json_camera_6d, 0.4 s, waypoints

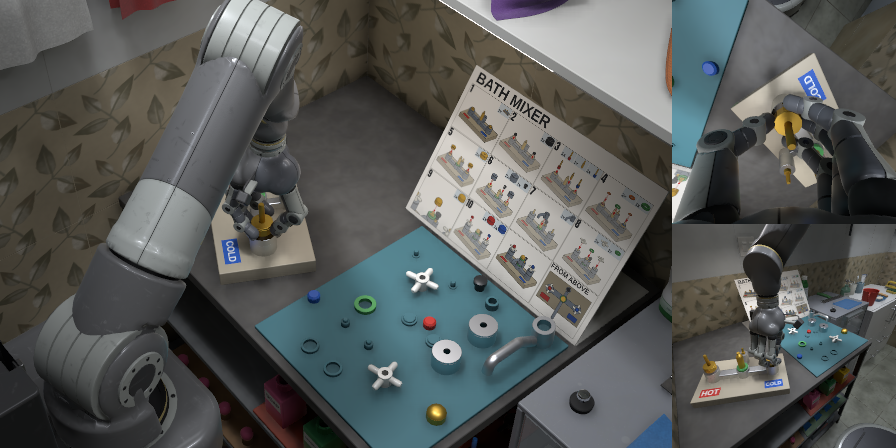R -123 -4 1774, -7 69 72, -91 -33 24, 31, tips 0 -23 174, 30 7 173, 0 31 179, -30 8 173. Base. Camera 1343, 0 -71 -71
{"arm": {"position": [-0.123, -0.004, 1.774], "rotation": [-0.404, 0.639, -0.655, -0.912, -0.334, 0.236], "gripper": 0.031, "thumb": [0.000, -0.023, 0.174], "index": [0.030, 0.007, 0.173], "middle": [0.000, 0.031, 0.179], "ring": [-0.030, 0.008, 0.173]}, "base": [0.000, 0.000, 0.000]}

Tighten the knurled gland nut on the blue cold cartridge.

{"arm": {"position": [-0.126, -0.005, 1.771], "rotation": [-0.960, 0.197, -0.199, -0.279, -0.719, 0.637], "gripper": 0.016, "thumb": [0.000, 0.001, 0.163], "index": [0.030, 0.008, 0.172], "middle": [0.000, 0.006, 0.171], "ring": [-0.030, 0.008, 0.172]}, "base": [0.000, 0.000, 0.000]}
